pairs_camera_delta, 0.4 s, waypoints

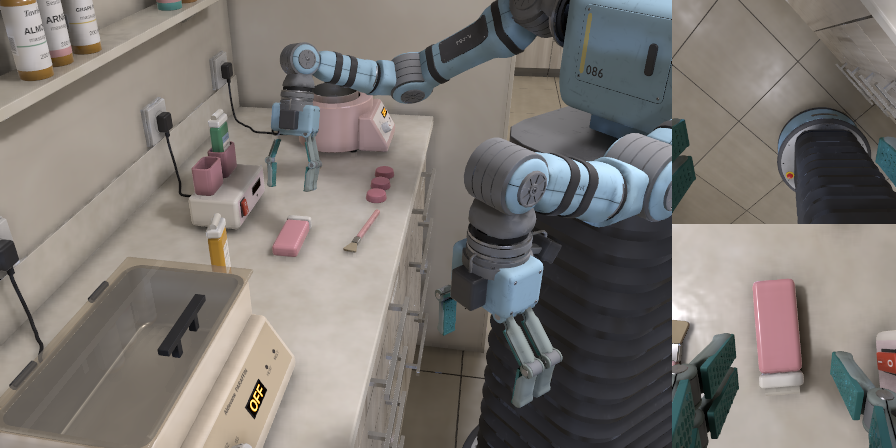R -88 -85 1284, -8 98 16, -96 -12 27, 68. L 168 155 738, 3 87 50, -54 -40 74, 120. Camera 681, -3 -87 -50

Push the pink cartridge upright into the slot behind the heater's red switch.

R: position x=+11 y=+19 z=+30 rotation rx=+7.0 ry=-3.9 rz=-4.2 | L: position x=+0 y=+0 z=+0
